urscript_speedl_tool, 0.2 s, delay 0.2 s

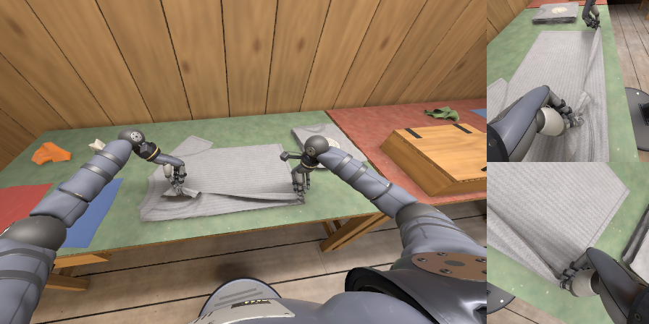R 227 577 354, 8 79 -61, -11 61 78, 0, tips 15 39 125, 22 52 126, 4 50 125, -12 47 122, -28 49 109. L -256 530 361, 6 87 -49, -78 -26 -57, 0, tips 14 -38 125, 20 -52 126, 4 -52 126, -12 -47 122, -28 -49 109. Base. Head -12 48. Camera 1427, 0 74 67, 100 0 0

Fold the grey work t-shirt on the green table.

speedl(in_tool([-0.002, 0.036, 0.009, 0.13, 0.02, -0.01]), a=5) # right
rq_move(255) # right
set_thumb([0.000, 0.000, 0.000]) # right
set_index([0.000, 0.000, 0.000]) # right
set_middle([0.000, 0.000, 0.000]) # right
set_ring([0.000, 0.000, 0.000]) # right
set_little([0.000, 0.000, 0.000]) # right
speedl(in_tool([-0.082, -0.049, 0.034, -0.08, 0.10, -0.01]), a=5) # left
rq_move(255) # left
set_thumb([0.000, 0.000, 0.000]) # left
set_index([0.000, 0.000, 0.000]) # left
set_middle([0.000, 0.000, 0.000]) # left
set_ring([0.000, 0.000, 0.000]) # left
set_little([0.000, 0.000, 0.000]) # left
set_base([0.000, 0.000, 0.00])
set_head([0.00, 0.00])
